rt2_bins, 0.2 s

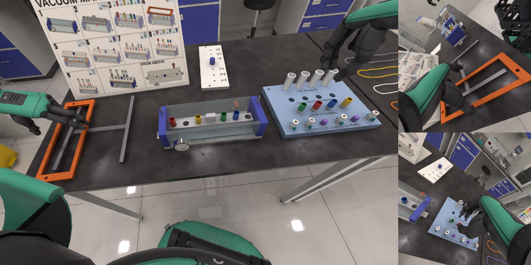R 509 -143 1014, 0 -1 -100, 94 33 -1, 23, tips 15 28 124, 23 66 125, 6 66 125, -10 40 66, -21 39 60. L 292 509 866, 6 -1 -100, -41 91 -4, 96, tips 14 19 120, 23 -118 118, 4 -122 122, -10 -40 67, -21 -39 59. Base. Head 17 46. Camera 153 24 1231, 52 21 -83, 29 -96 -5

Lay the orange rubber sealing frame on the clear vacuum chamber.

0 128 128 128 128 128 128 194 128 128 128 128 128 128 128 128 128 128 128 128 128 128 128 129 126 118 128 128 128 0 128 128 128 128 128 128 128 128 128 128 128 128 128 128 128 128 128 128 128 128
